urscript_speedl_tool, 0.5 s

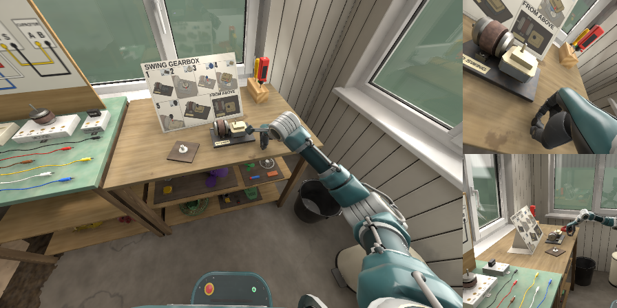R 138 505 484, -1 100 3, -6 -3 100, 7, tips 16 31 124, 16 60 125, 7 45 63, -11 43 56, -22 42 51. Base. Camera 1273, 0 76 65, 100 0 0

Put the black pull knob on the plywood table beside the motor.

speedl(in_tool([0.000, 0.000, 0.000, 0.00, 0.00, 0.00]), a=5)
rq_move(222)
set_thumb([-0.002, -0.025, 0.004])
set_index([-0.002, 0.023, 0.005])
set_middle([0.000, 0.000, 0.000])
set_ring([0.000, 0.000, 0.000])
set_little([0.000, 0.000, 0.000])
set_base([0.000, 0.000, 0.000])
